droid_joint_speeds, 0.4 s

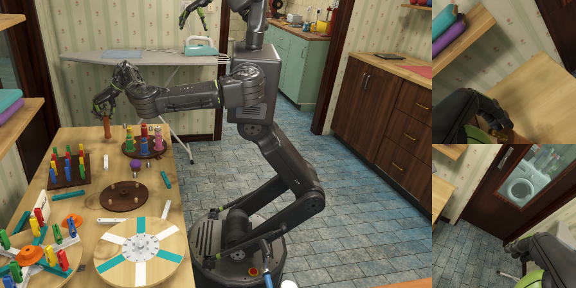R joints 45 111 3 115 114 -92 24, 288 -401 1207, 0 0 -100, 100 0 0, 96, tips 15 -12 123, 21 106 124, 4 106 125, -13 107 122, -28 104 102. L joints 79 7 -80 73 40 -88 79, 602 -3 894, 0 0 -100, -96 -27 0, 21, tips 15 -30 124, 23 -65 125, 7 -65 125, -10 -40 58, -21 -40 53. Torso joints 372. Base. Camera 106 1141 1437, 2 -87 -49, -100 -6 5

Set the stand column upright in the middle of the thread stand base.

[-0.01, 0.01, 0.01, -0.01, 0.00, 0.00, 0.00, 0.00, 0.000, 0.000, 0.000, 0.000, 0.000, 0.000, 0.000, 0.000, 0.000, 0.000, 0.000, 0.000, 0.000, 0.000, 0.000, 0.28, 0.07, 0.15, 0.28, 0.23, -0.42, 0.07, 0.94, 0.000, 0.000, 0.000, 0.000, 0.000, 0.000, 0.000, 0.000, 0.000, -0.002, -0.002, -0.001, -0.001, -0.002, -0.002, -0.002, 0.000, 0.000, 0.000]
